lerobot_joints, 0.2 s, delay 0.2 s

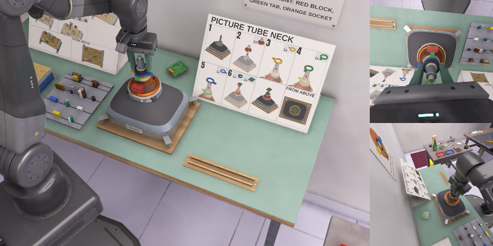R joints -15 26 91 0 62 166, 505 51 992, 0 0 -100, -49 87 0, 40. Torso joints 441. Base. Camera -37 -731 1878, 42 46 -78, 71 -71 -4
{"j1.pos": -15.0, "j2.pos": 26.5, "j3.pos": 91.5, "j4.pos": -0.1, "j5.pos": 62.0, "j6.pos": 165.5, "grip.pos": 36, "t1.pos": 441.3, "forward.pos": 0.0, "left.pos": 0.0, "turn_left.pos": 0.0}

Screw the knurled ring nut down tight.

{"j1.pos": -14.9, "j2.pos": 26.4, "j3.pos": 91.4, "j4.pos": -0.1, "j5.pos": 62.1, "j6.pos": 165.7, "grip.pos": 46, "t1.pos": 441.3, "forward.pos": -0.2, "left.pos": 0.1, "turn_left.pos": 0.0}
